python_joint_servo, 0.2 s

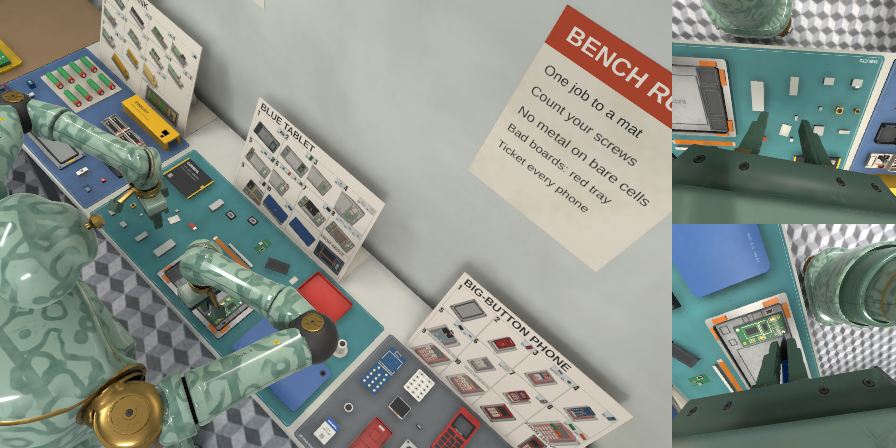R joints 99 23 -107 122 107 -90 43, 354 -58 77, 0 0 -100, -100 10 0, 11. L joints 85 52 -89 123 110 -104 93, 406 210 85, 0 0 -100, 18 98 0, 43. Torso joints 294. Base. Camera 57 -499 1282, 48 27 -84, 68 -72 15
right.servo_j([1.729, 0.396, -1.871, 2.130, 1.868, -1.574, 0.746])
right.gripper.move(0.011)
left.servo_j([1.477, 0.915, -1.546, 2.138, 1.922, -1.821, 1.619])
left.gripper.move(0.043)
torso.move(0.294)
base.move(0.000, 0.000, 0.000)

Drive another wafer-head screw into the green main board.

right.servo_j([1.686, 0.410, -1.829, 2.131, 1.869, -1.626, 0.252])
right.gripper.move(0.000)
